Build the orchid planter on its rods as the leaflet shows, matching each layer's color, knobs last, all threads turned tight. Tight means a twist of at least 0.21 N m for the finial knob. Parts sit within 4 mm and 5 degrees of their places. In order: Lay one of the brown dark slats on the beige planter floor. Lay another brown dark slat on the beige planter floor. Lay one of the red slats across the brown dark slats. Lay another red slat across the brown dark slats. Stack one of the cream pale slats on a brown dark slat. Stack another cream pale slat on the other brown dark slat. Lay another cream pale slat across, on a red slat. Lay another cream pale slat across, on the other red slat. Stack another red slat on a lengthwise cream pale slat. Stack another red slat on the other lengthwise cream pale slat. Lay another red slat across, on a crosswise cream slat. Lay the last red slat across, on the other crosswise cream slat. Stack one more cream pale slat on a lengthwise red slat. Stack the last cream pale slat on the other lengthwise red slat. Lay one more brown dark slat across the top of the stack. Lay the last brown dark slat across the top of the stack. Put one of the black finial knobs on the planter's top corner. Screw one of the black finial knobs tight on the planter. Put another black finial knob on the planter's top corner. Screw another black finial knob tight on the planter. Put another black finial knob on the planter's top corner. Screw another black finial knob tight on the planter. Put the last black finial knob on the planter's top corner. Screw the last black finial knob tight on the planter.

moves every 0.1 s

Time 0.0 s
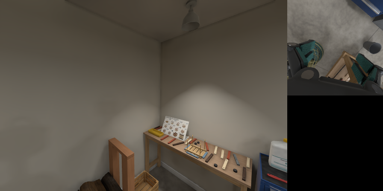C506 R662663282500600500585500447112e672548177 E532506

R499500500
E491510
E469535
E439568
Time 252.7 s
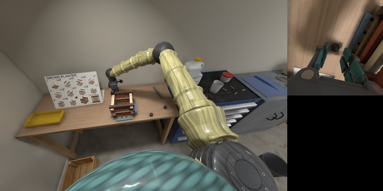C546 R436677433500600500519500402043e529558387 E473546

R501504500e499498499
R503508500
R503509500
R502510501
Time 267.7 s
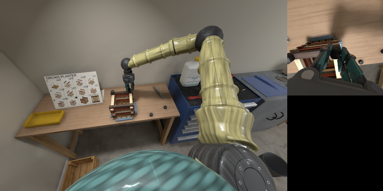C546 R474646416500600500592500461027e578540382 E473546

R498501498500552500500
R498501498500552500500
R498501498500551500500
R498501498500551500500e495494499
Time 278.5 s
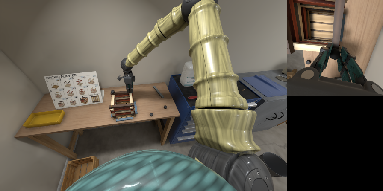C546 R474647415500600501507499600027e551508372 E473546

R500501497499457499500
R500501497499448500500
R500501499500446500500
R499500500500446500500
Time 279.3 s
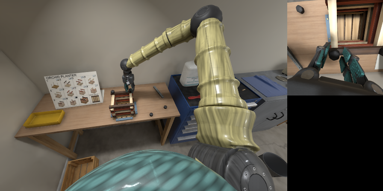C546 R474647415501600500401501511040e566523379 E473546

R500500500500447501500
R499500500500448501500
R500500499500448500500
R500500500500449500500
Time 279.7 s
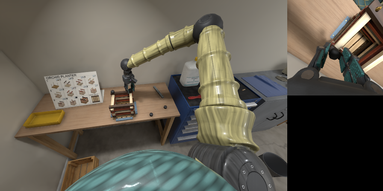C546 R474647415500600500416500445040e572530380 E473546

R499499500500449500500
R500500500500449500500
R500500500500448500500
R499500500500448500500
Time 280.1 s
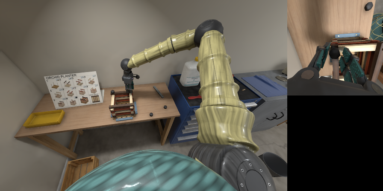C546 R474647415500600500488500401040e575535381 E473546

R499500500500449500500
R500499500500449500500
R501500499500448500500
R500500500500448500500
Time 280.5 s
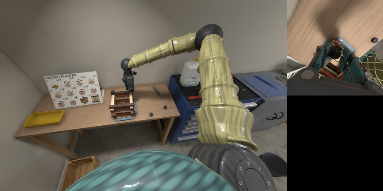C546 R474647415500600500561500421040e577539382 E473546

R499500500500449500500
R499499500500449500500
R500500500500448500500
R500499500500448500500
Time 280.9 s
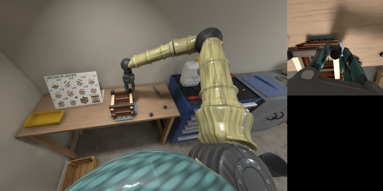C546 R474647416500600500597500477040e579542382 E473546

R500499500500449500500
R500500500500449500500
R499500500500449500460
R499500499500464500500
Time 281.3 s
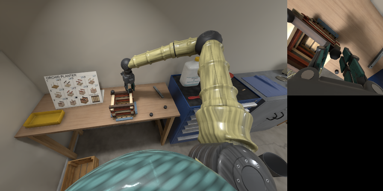C546 R474647416500600500580500559040e580545382 E473546

R500500499500485500500
hold
R499499499500501500500
R499500499500516500500
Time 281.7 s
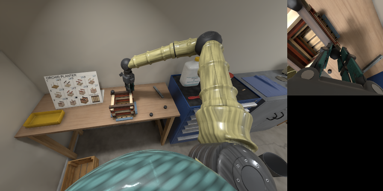C546 R474647416500600500572500570027e580545382 E473546

R499500499500536500500
R499500499500548500500
R499501499500552500500
R499501498500552500500
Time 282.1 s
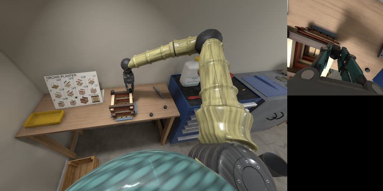C546 R474647416500600500599500513027e579543382 E473546

R499501498500552500500e496497500
R498501498500552500500
R498501498500551500500
R498501498500551500500
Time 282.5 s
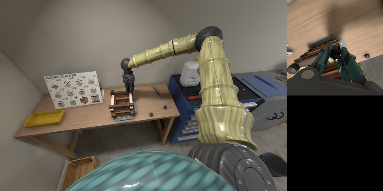C546 R474647416500600500580500440027e578540382 E473546

R499501498500552500500
R498501498500552500500
R498501498500552500500
R498501498500551500500
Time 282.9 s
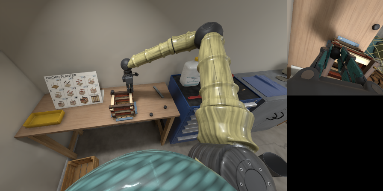C546 R474647416500600500524500403027e575536381 E473546

R498501498500552500500
R498501498500552500500
R498501498500552500500
R499501497500552500500
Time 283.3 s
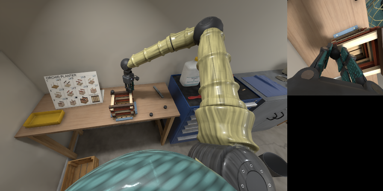C546 R474647415500600500441500419027e572531380 E473546

R499501497500551500500
R499501497500552500500
R499501497500552500500
R499501497500552500500
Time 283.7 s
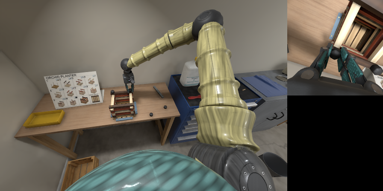C546 R474647415500600500401500485027e568525379 E473546

R499501497500553500500e489488497
R499501497500554500500
R499501497500554500500
R499501497500554500500
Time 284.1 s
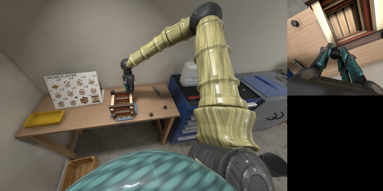C546 R474647415500600500420500560027e563519377 E473546

R499501497500554500500
R499501496500555500500
R499501496500556500500
R499501496500541500500
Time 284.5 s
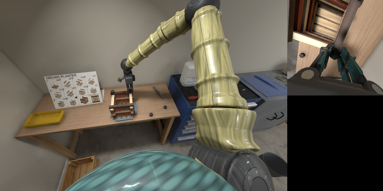C546 R474647415500600500480500598027e555511374 E473546

R499501496500519499500
hold
hold
R500499499500500500500
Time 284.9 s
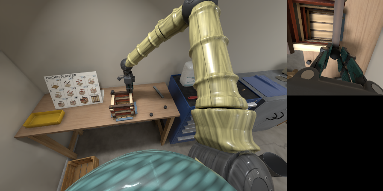C546 R474647415500600500508500600027e552509373 E473546

hold
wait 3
R500499499500500500500
hold
hold
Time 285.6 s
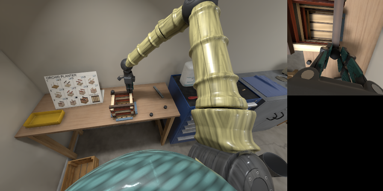C546 R474647415500600500508500600027e552509373 E473546

hold
R500500498500480500513
R499501497499460500500
R499501496499452500500
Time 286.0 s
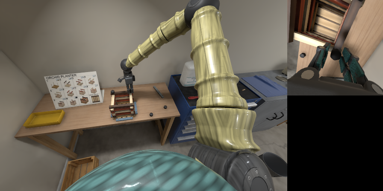C546 R474648415500600500471500596041e556513375 E473546

R500500499500449500500
R500500500500447500500
R499500500500446500500
R499500500500445500500
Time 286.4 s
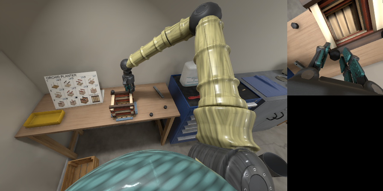C546 R474648415501600500411500546040e564520378 E473546

R500500500500446501500
R500500500500447500500
R500500500500448500500
R499499500500448500500
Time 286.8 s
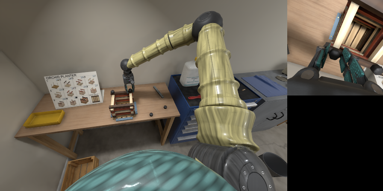C546 R474648415500600501403500477040e569527379 E473546

R500500500500449500500
R500500500500448500500
R500500500499448500500
R500500500500448500500
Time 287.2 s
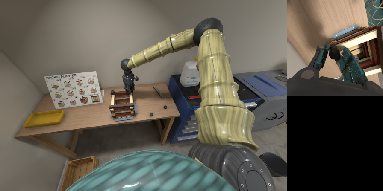C546 R474648415500600500447500415040e573533381 E473546

R499500500500449500500
R499500499500448500500
R500499500500448500500
R500499500500448500500
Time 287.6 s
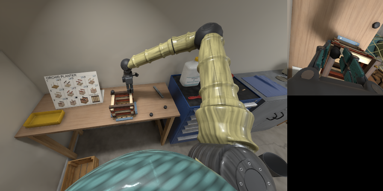C546 R474647415500600500530500405040e576537381 E473546

R500500500500448500500
R499500500500448500500
R499500500500448500500
R500500499500449500500
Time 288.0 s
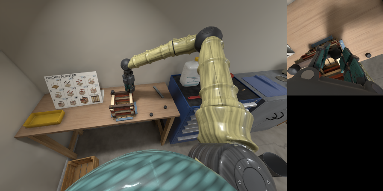C546 R474647416500600500589500453040e578541382 E473546

R500500499500449500500
R500499500500448500500
R500499501500448500500
R500500500500448500500
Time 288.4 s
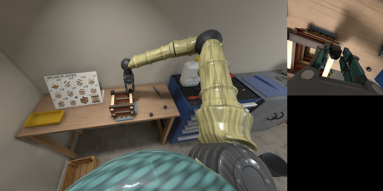C546 R474647416500600500596500529040e580544382 E473546

R499500499500448500500
R499499500500458500460
R500500500500478500500
hold
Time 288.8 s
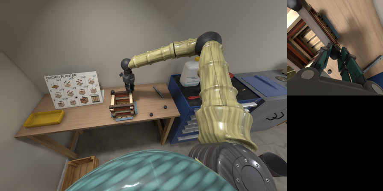C546 R474647416500600500571500570027e581546383 E473546

hold
R499500499500510500500
R499500499500531500500
R499501499500546500500
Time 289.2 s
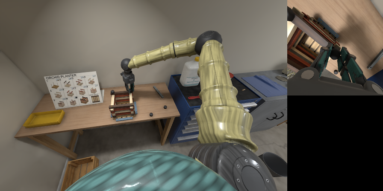C546 R474647416500600500589500546027e580545382 E473546

R499501498500551500500e498498500
R499501498500552500500
R499502498500552500500
R499502498499552500500
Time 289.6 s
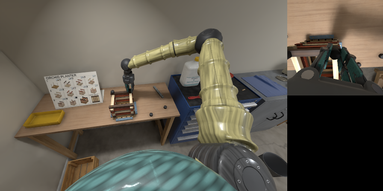C546 R474647416500600500596500470027e579543382 E473546

R498502498499552500500
R498502498500552500500e492489499
R498502498500553500500e486476496
R498502498500552500500
